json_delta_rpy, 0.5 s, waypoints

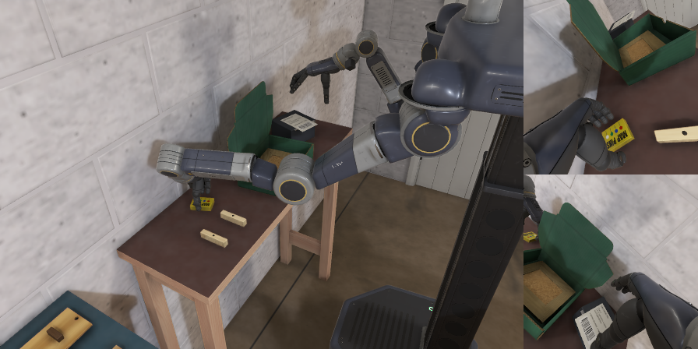R 463 -223 202, 25 5 -97, 95 17 26, 96, tips 15 -12 123, 21 106 124, 4 106 125, -13 107 122, -28 104 102. L 641 202 34, 0 0 -100, -28 96 0, 61, tips 15 -9 125, 21 -84 125, 4 -85 125, -12 -84 122, -27 -87 109. Base. Camera 78 944 767, 36 -73 -58, -91 -42 -4

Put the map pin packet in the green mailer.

{"right": {"position": {"x": -0.3, "y": -0.1, "z": 0.1}}, "left": {"position": {"x": 1.7, "y": -2.9, "z": -18.2}, "rotation": {"roll": 0.0, "pitch": -0.3, "yaw": 0.0}, "grip": 0.47, "thumb": {"thumb_x": 0.1, "thumb_y": -7.8, "thumb_z": 0.0}, "index": {"index_x": 0.0, "index_y": 9.3, "index_z": 0.0}, "middle": {"middle_x": 0.0, "middle_y": 9.2, "middle_z": 0.1}, "ring": {"ring_x": 0.0, "ring_y": 9.2, "ring_z": 0.0}, "little": {"little_x": 0.1, "little_y": 9.8, "little_z": 0.1}}}
